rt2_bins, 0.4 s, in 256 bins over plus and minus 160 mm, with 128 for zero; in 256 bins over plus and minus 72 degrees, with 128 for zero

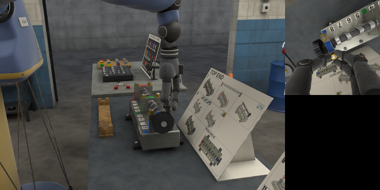R 750 -483 182, 1 0 -100, 45 90 1, 6, tips 0 -15 176, 15 14 177, -15 13 177. Base. Camera 561 -1335 513, 10 94 -31, 99 -11 -2

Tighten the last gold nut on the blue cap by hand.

0 127 130 128 129 128 55 255 128 128 128 128 128 128 128 128 128 128 128 128
